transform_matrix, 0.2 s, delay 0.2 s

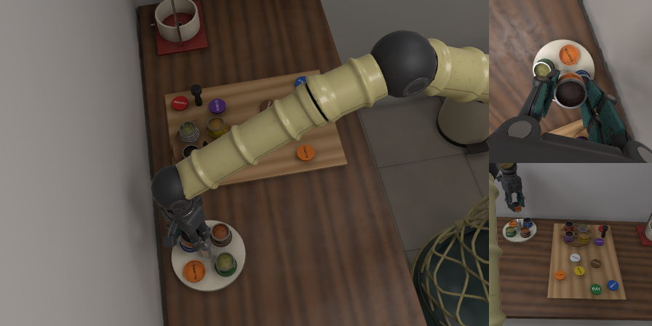R 940 -310 164, -1 0 -100, 51 -86 0, 46. Base. Camera 974 215 1341, -16 -47 -87, -91 41 -5
matrix: 0.861 0.509 -0.010 0.940 0.509 -0.861 -0.001 -0.310 -0.009 -0.004 -1.000 0.164; gripper: 0.046
base: 0.000 0.000 0.000

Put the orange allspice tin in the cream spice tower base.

matrix: 0.861 0.508 -0.005 0.964 0.508 -0.861 0.000 -0.277 -0.004 -0.003 -1.000 0.091; gripper: 0.032
